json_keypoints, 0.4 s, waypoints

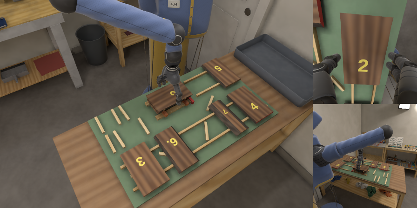R 571 -137 109, -1 0 -100, -91 -42 1, 133, tips 0 -81 177, 15 75 179, -15 75 178. Base. Camera 1326 -326 1032, -59 9 -80, 14 99 1
{"arm": {"points": [572.0, -136.7, 229.0, 640.3, -104.5, 108.3, 501.5, -169.7, 109.8], "thumb": [0.0, -80.9, 176.7], "index": [15.2, 75.1, 178.6], "middle": [-15.2, 74.9, 178.5]}, "base": [0.0, 0.0, 0.000]}

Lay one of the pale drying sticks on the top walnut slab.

{"arm": {"points": [572.2, -137.0, 241.2, 644.3, -102.7, 120.3, 497.4, -171.7, 122.0], "thumb": [0.0, -83.7, 176.7], "index": [15.2, 81.1, 178.5], "middle": [-15.2, 81.7, 178.4]}}
